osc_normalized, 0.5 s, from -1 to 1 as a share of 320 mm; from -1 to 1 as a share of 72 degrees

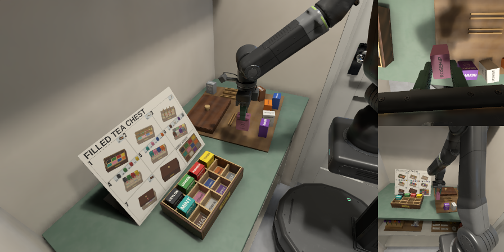R 499 102 160, 1 0 -100, 8 -100 0, 32. Base. Camera 348 755 667, 41 -65 -64, -89 -45 -11

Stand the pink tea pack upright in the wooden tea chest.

[0.066, 0.372, 0.092, 0.000, 0.006, -0.534, 0.98, 0.000, 0.000, 0.000]
